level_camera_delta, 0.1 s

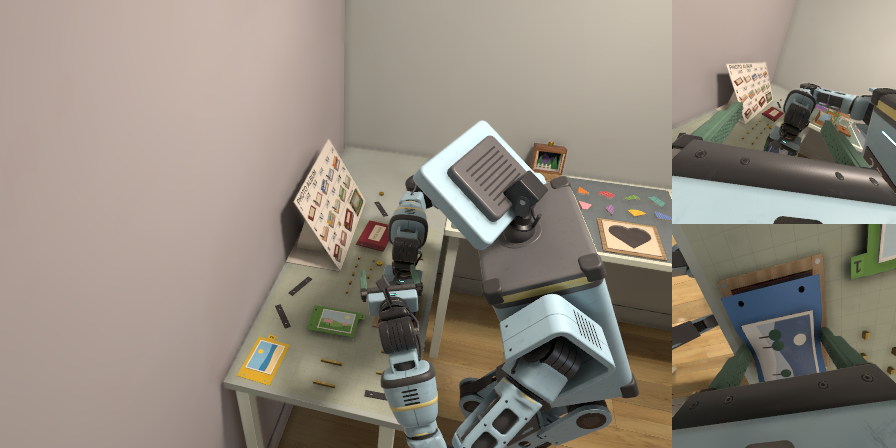R 197 1182 1135, 0 100 0, -97 0 26, 95. L 127 882 940, -1 7 100, 99 -12 2, 110. Base. Camera 1222, 0 61 79, 100 0 0

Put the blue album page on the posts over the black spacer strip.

R499505496500500500499 L500500500 B500500500
